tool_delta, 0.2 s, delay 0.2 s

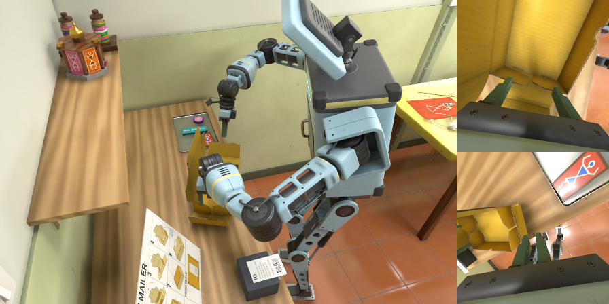R -21 960 1177, -9 94 -34, 12 35 93, 14. L -62 1014 820, -1 100 1, 100 1 -8, 81. Base. Camera 1095, 0 67 74, 100 0 0

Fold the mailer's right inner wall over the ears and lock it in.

R499513535522497502517 L499502511499500500501 B500500500
